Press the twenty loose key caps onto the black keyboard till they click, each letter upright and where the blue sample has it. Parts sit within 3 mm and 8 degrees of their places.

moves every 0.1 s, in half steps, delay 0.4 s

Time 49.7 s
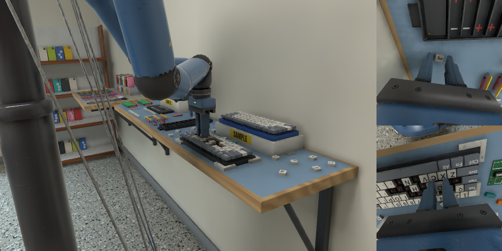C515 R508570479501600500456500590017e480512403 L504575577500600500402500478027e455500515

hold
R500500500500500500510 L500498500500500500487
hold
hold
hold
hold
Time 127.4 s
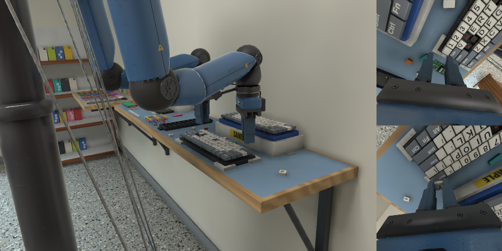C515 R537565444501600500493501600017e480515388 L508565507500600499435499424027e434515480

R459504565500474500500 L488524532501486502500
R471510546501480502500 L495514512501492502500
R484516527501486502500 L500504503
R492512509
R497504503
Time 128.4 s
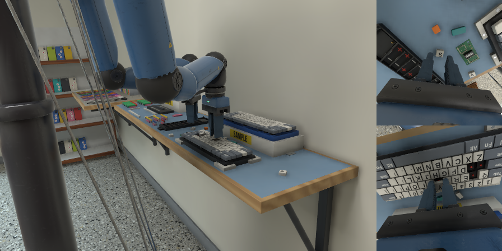C515 R518568470500600500456500590017e481513399 L500569528500600500459500409027e434515483

R499510498 L499528498
L499516498
hold
R500500500
hold
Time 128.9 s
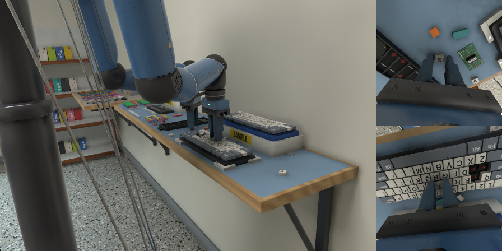C515 R518570469500600500455500589017e481513398 L500576528500600500458499409027e434515483

R500500500500500500510 L500498500500500500487
hold
hold
L500500500
R500500500
hold
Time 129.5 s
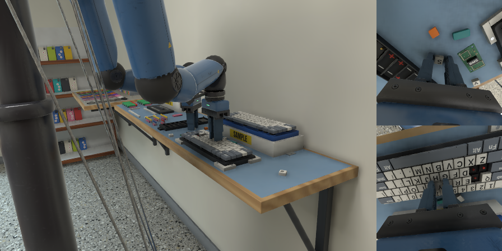C515 R518571469500600500455500589017e481513398 L500577528500600500458500409026e434515483

L500500500500500500497
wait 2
R502494496 L500484497
R503490492 L502466493
R508492482500502500500 L502462485500508500500
R509498474 L500468479500516500500
R507504481 L501476480500522500500
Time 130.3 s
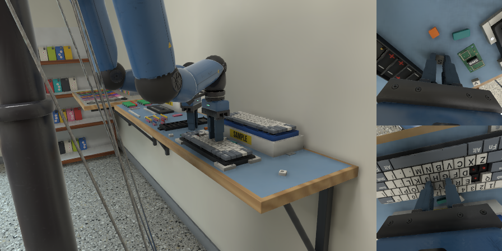C515 R518571469500600500455500589027e481513398 L500577528500600500458500409017e434515483

R503510495 L502484485500524500500
R500514500 L501492489500520500500
R498512501 L502496493500514500500
R500512500
hold
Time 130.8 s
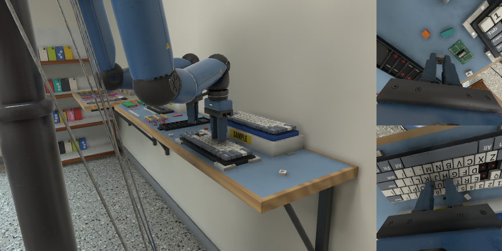C515 R520570465500600500456500590027e480514395 L500568523500600500447500415017e433515482

hold
L501500502
R500508500 L503498500500502500500
R500492500500496500500 L502494496500512500500
R502476496500490500500 L502490490500524500500
R513468481500472500500 L503488479500536500500
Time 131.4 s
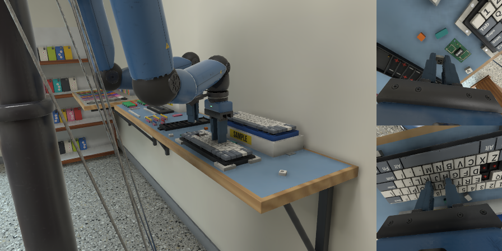C515 R520571465500600500456500590027e481514395 L500567522500600500440500420017e432515481

R524474463500454500500 L502490469500544500500
R532486448500442500500 L503494460500554500500
R538494440500434500500 L504496456500560500500
R541500438500432500500 L506498455500562500500
R541500440499432498500 L507500457500562500500
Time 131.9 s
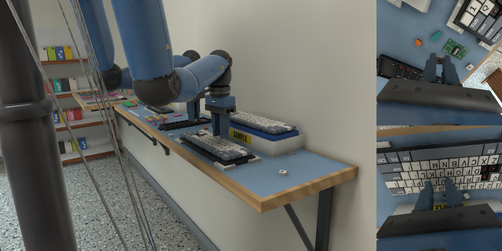C515 R522566462500600500442500582027e480514394 L501565519500600500424500435017e432515481

R540500439499430498500 L506502458498562501500
R540500439500430500500 L504500456498562501500
R540500439500430500500 L506500455499562498500
R540500439499430498500 L506500455499562498500
R540500439499432498500 L504500456500564500500
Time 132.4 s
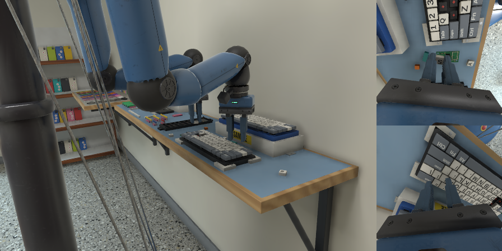C515 R533565446500600500405500532027e479515388 L503565507500600501401500487017e429515478

R540500439500432500500 L504500456500564500500
R540500439500430500500 L504500456500562500500
R541500440499432498500 L504502456498560501500
R536506444499436498500 L506506461498556501500
R530512452499444498500 L505508466500550500500
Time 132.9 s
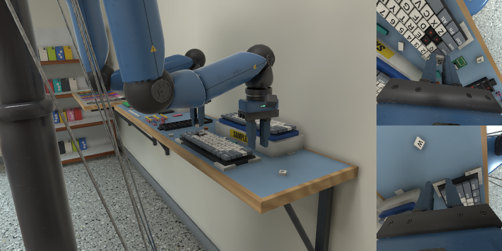C515 R544565429500600500406500467027e478515384 L504565495500600500412500547017e427515477

R521518469499458498500 L503510476500540500500
R510520484500470500500 L501512489499526498500
R503512495500484500500 L500508497499514498500
R502502499
L500500500
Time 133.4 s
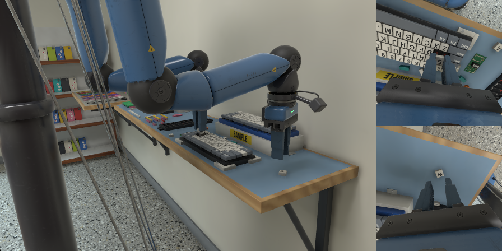C515 R554567414500600500439500420027e480515383 L506566484500600500448500585017e427515476

hold
R500502500
R500518500500498500500 L500506500
R501534502 L500512500500498500500
R501536502 L499514498
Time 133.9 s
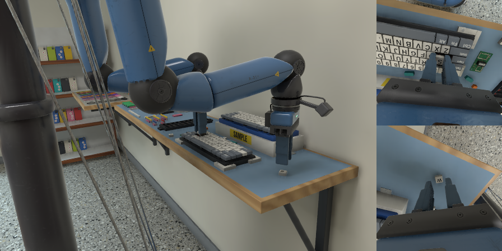C515 R555569413500600500448500415027e481515383 L506568483500600500456500590017e426515476

R501528502 L499510498
R500516500 L500506500
hold
hold
hold
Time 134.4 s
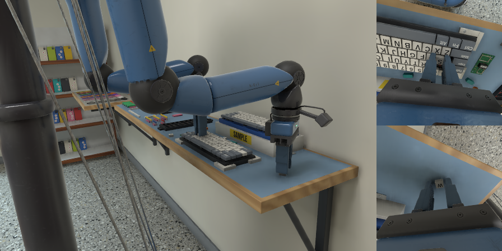C515 R555576413500600500449500414027e481515383 L506570483500600500455500589017e426515476

R500500500500500500487 L500500500500500500510
hold
hold
hold
hold
hold
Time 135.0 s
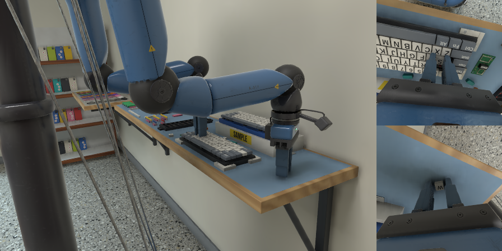C515 R555577413500600500449500414027e481515383 L506571483500600500455500589017e426515476

R498482504500500500496 L498494504
R495466510 L495490510
R487462519500508500500 L489492518
R480464528500516500500 L486498523
R479472531500522500500 L490504516
R482482529500524500500 L497510505
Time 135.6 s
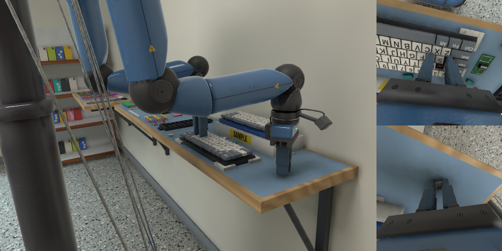C515 R555576413500600500449500414018e481515383 L506570483500600500455500589027e426515476

R486490523501520502500 L498512501
R490494516501514502500 L500512500
R497498508500508500500 L500512500
R500500503
hold
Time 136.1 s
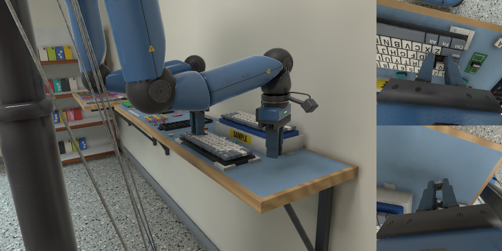C515 R550567420500600500436500423017e479515384 L503570487500600500455500589027e424515476

hold
R501500502
hold
hold
R503500503
hold
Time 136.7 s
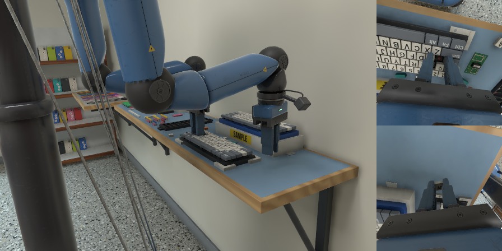C515 R549566422500600500431500428017e479515384 L503571487500600500455500589027e424515476

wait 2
R492494512500512500500 L500500500
R484488527500526500500 L498486501500502500500
R474490544498538501500 L489474509500504500500
R465496557500548500500 L477468520500506500500
R454498569500558500500 L462478530500510500500
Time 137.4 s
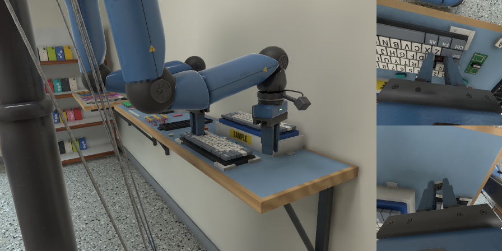C515 R549566423500600500430500429017e479515384 L503571487500600500455500589027e424515476

R451498577501566502500 L452490539500512500500
R450500580501568502500 L449496545500512500500
R450500580503568500500 L450498546500512500500
R450500580502568499500 L450502543501512502500
R450500580501568502500 L452504542501512502500
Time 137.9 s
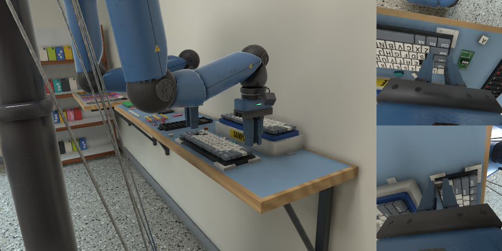C515 R539565438500600499406500466017e479515386 L497565492500600500461500592027e421515476

R450500580501568502500 L455508539502512499500
R452500579501568502500 L461512534502510499500
R450500580500568500500 L472518522501508502500
R452500579500566500500 L486518512
R455500573503562500500 L494512505
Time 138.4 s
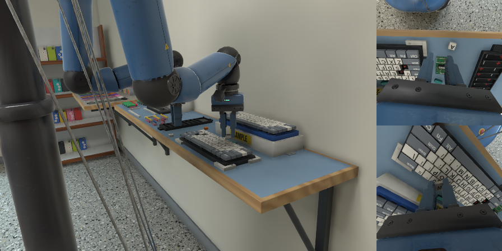C515 R525565460500600500405500530017e481514393 L483565505500600500472500596027e412515471

R462504563503556500500 L498504501
R473512545501542502500 L502500499500502500500
R484516527501528502500
R492510512500516500500 L499500498500500500500
hold
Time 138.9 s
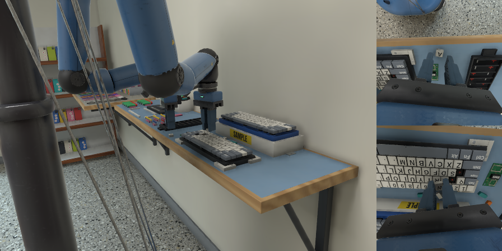C515 R512565481501600500439500580017e482511406 L478569509500600500476500597027e410514468

hold
hold
hold
hold
R500500497
hold
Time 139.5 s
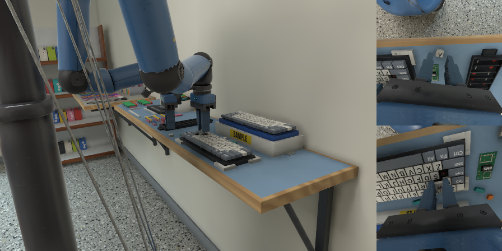C515 R509568486500600500455500589017e482509411 L478569509500600500477500597027e409514468

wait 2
R500506500 L498518501
R500512500 L497536503
R501514502 L497536500
R501512502 L499528498
L500516500
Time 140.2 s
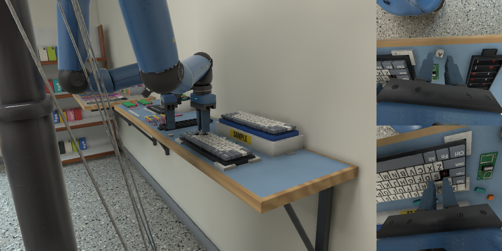C515 R509568486500600500455500589017e482509411 L478570509500600500477500597027e409514468

hold
hold
R499500498500500500510 L500500500500502500487
hold
hold
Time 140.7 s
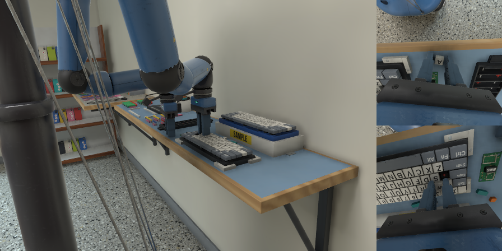C515 R509571486500600500455500589017e482509411 L478577509500600500477500597027e409514468

R500500500
hold
hold
hold
hold
R502494496 L500494500
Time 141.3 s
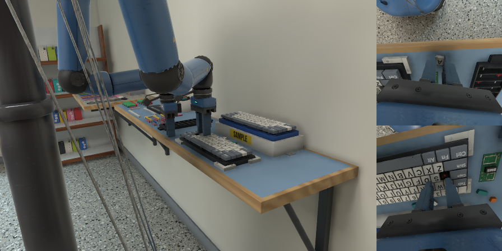C515 R509571486500600500455500589027e482509411 L478577509500600500478500598017e409514468

R503490492 L500488500
R510494484 L500482497
R512498477 L502476496
R508504482 L505476496
R502510493 L506478495
R500512500 L506484495500498500500
R501512502 L505488496
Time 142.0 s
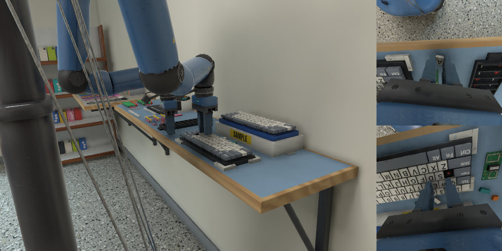C515 R511569484500600500455500589027e482510409 L478574509500600500478500597017e409514468

R500512500 L503494497
hold
hold
L503500503
hold
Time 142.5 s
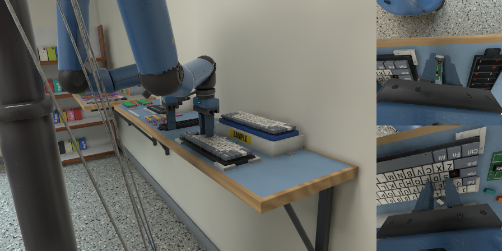C515 R511571482500600500455500589027e482510407 L479569507500600500477500597017e410514468

hold
hold
L503500503
hold
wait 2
R500494500 L506490498500498500500
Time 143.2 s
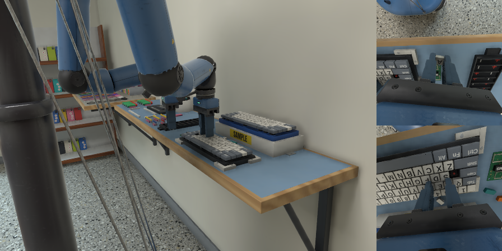C515 R511571482500600500455500589027e482510407 L479569507500600500477500597017e410514468

R500476494 L513480491500496500500
R501468470 L525480481500492500500
R497474439 L536484468500490500500
R495486412 L544490459500488500500
R494494399 L550494454499486498500
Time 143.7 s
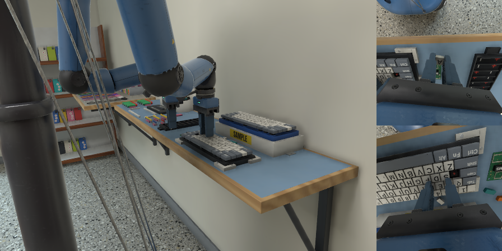C515 R511569482500600500455500589027e482511407 L480568507500600500476500597017e410514469

R496500395 L554498453499486498500
R497502399 L553500454500488500500
R497502408 L548504458500488500500
R496500419 L541506465497488500500
R497500439 L529510475497492500500
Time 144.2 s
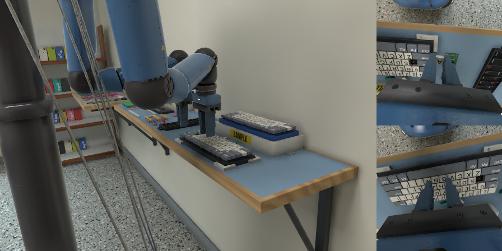C515 R510565461500600501455500589027e477514392 L492565497500600500465500594017e415515473

R497500457 L517514486499496498500
R499500477 L508510493
L502504499500498500500
hold
hold
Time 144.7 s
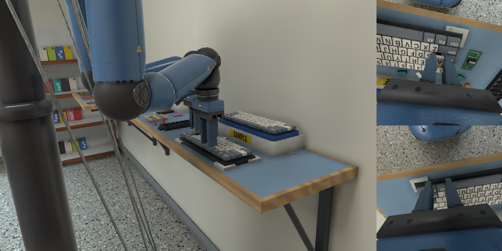C515 R510565439500600501455500589027e467515373 L503567488500600500456500590017e424515476

hold
hold
hold
L499500498
hold
hold
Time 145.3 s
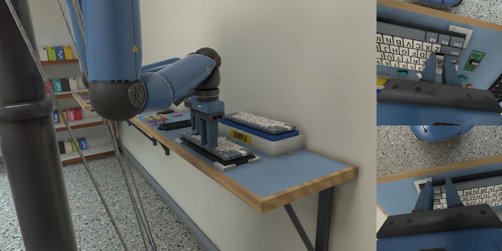C515 R510565438500600500455500589027e466515371 L503568487500600500455500589017e425515476

hold
L500506500
L500512500
L500512500
L499510498
L497506500
hold
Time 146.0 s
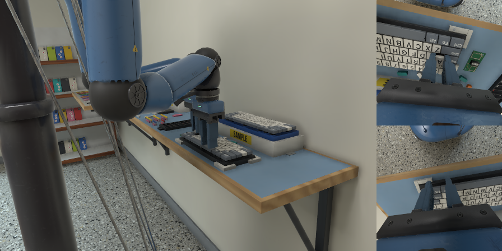C515 R510565438500600500455500589027e466515371 L503568487500600500455500589017e424515476

L500500500
hold
hold
L501498502
L503496500
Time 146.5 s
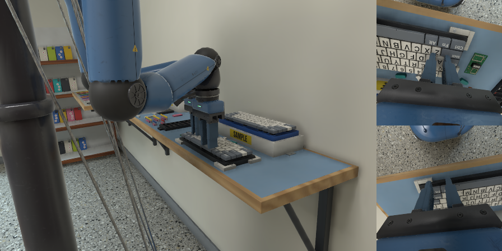C515 R510565438500600500455500589027e466515371 L503571487500600500455500589017e424515476

hold
L500502500
hold
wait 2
L500500500502502499510
hold
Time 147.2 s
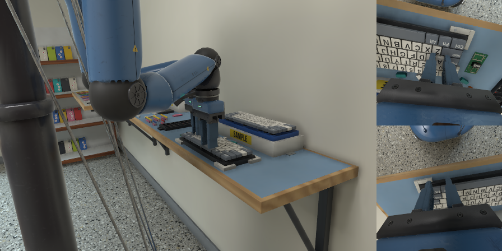C515 R510565438500600500455500589027e466515371 L504570487500600500455500589017e424515476

L500500500500500500500
hold
hold
hold
L497496503
L495490507
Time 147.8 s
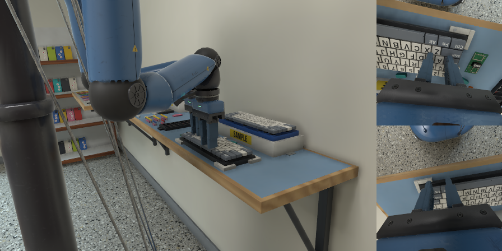C515 R510565438500600500455500589027e466515371 L503571487500600500456500590027e424515476

L492492518
L488498523
L490504516
L497510505
L500512500
L500512500
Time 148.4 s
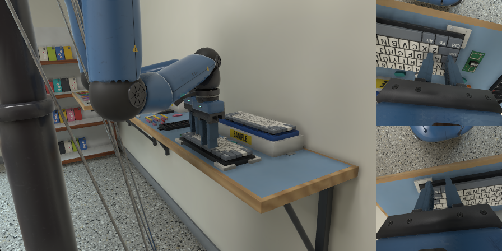C515 R510565438500600500455500589027e466515371 L503569489500600500456500590027e424515476

L500512500
hold
hold
R501486502 L500494500
R500470500 L499474498
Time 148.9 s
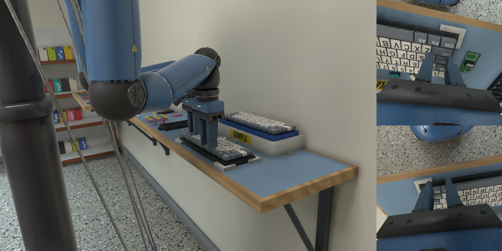C515 R509565437500600500455500589027e466515371 L501571491500600500456500590027e423515476

R495456497 L493446498
R489446491 L479430497
R476444481 L452434491
R462448472 L424448486
R450466461 L409468484
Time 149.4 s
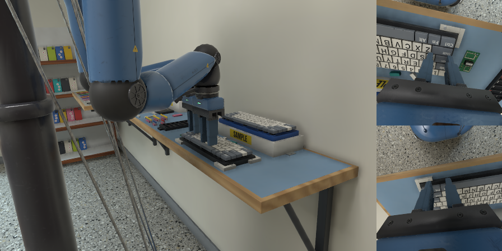C515 R510562437500600500455500589027e466515371 L501568491500600500456500590027e423516476

R443486456 L402488482
R445496458 L406498484
R452500463 L419500486
R464500471500500503500 L438500490
R476500481 L458500494
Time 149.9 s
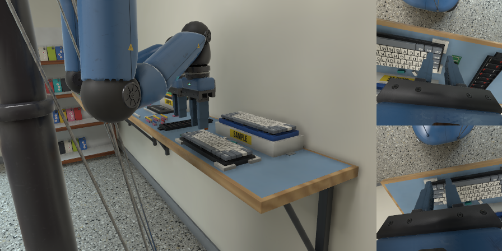C515 R502548431500600500455500589027e463514365 L486553489501600500456500590027e410514473

R488500492 L479502497
hold
hold
hold
L500498500
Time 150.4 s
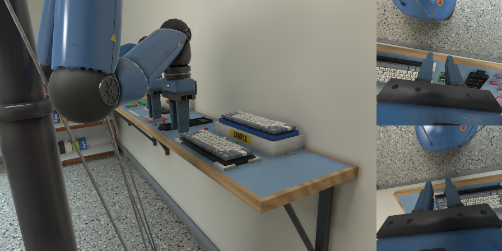C515 R490548422500600500455500589027e459510352 L466553485500600500456500590027e389508469

hold
hold
hold
hold
hold
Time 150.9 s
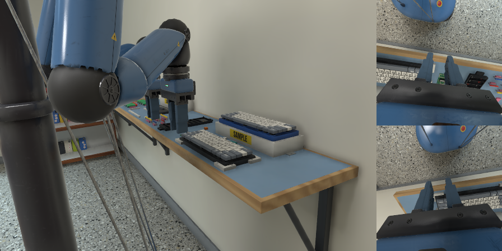C515 R490548422499600500455500589027e459510351 L465553485500600500456500590027e388508469

hold
R500500500
hold
hold
hold
